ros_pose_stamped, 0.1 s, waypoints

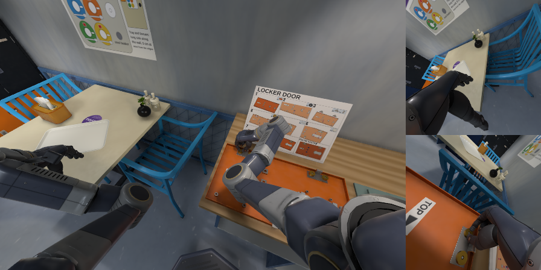R 558 -304 32, 2 0 -100, 62 78 1, 1, tips 15 35 124, 16 57 125, 6 44 74, -10 40 66, -21 39 60. L 448 350 223, 0 0 -100, -100 0 0, 96, tips 15 12 123, 21 -106 124, 4 -106 125, -13 -107 122, -28 -104 102. Base. Camera 112 -16 667, 67 -13 -73, -19 -98 0
right_pose: {position: {x: 0.5582, y: -0.3044, z: 0.0325}, orientation: {x: 0.329, y: 0.944, z: 0.004, w: 0.007}}
right_gripper: {position: 0.0009}
right_thumb: {thumb_x: 0.0151, thumb_y: 0.0348, thumb_z: 0.1243}
right_index: {index_x: 0.0159, index_y: 0.0573, index_z: 0.1251}
right_middle: {middle_x: 0.0063, middle_y: 0.0440, middle_z: 0.0741}
right_ring: {ring_x: -0.0098, ring_y: 0.0399, ring_z: 0.0661}
right_little: {little_x: -0.0214, little_y: 0.0389, little_z: 0.0596}
left_pose: {position: {x: 0.4483, y: 0.3503, z: 0.2231}, orientation: {x: -0.707, y: 0.707, z: 0.001, w: 0.000}}
left_gripper: {position: 0.0960}
left_thumb: {thumb_x: 0.0150, thumb_y: 0.0120, thumb_z: 0.1231}
left_index: {index_x: 0.0211, index_y: -0.1057, index_z: 0.1242}
left_middle: {middle_x: 0.0040, middle_y: -0.1062, middle_z: 0.1253}
left_ring: {ring_x: -0.0126, ring_y: -0.1069, ring_z: 0.1215}
left_little: {little_x: -0.0282, little_y: -0.1044, little_z: 0.1022}
base: {forward: 0.0000, left: 0.0000, turn_left: 0.000}

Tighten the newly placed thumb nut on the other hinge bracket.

right_pose: {position: {x: 0.5538, y: -0.3043, z: 0.0169}, orientation: {x: 0.332, y: 0.943, z: 0.001, w: 0.001}}
right_gripper: {position: 0.0010}
right_thumb: {thumb_x: 0.0149, thumb_y: 0.0358, thumb_z: 0.1249}
right_index: {index_x: 0.0156, index_y: 0.0592, index_z: 0.1253}
right_middle: {middle_x: 0.0062, middle_y: 0.0440, middle_z: 0.0723}
right_ring: {ring_x: -0.0099, ring_y: 0.0402, ring_z: 0.0656}
right_little: {little_x: -0.0207, little_y: 0.0390, little_z: 0.0590}
left_pose: {position: {x: 0.4489, y: 0.3509, z: 0.2226}, orientation: {x: -0.707, y: 0.707, z: 0.001, w: 0.000}}
base: {forward: -0.0003, left: -0.0003, turn_left: 0.000}
